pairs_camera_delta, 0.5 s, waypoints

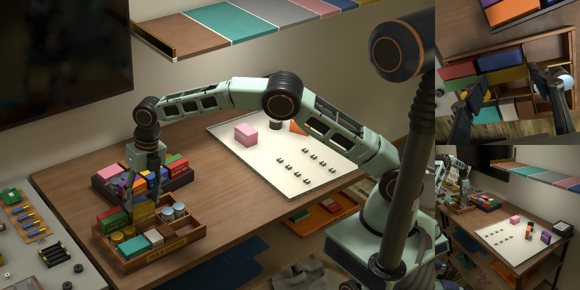R -209 155 1649, -12 86 50, 79 -23 58, 73. Base. Camera 1163, 3 -83 -56

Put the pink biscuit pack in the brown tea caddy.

position x=-3 y=-4 z=-6 rotation rx=-0.1 ry=-0.1 rz=+0.1 | base forward=+0 left=+0 turn_left=+0.0
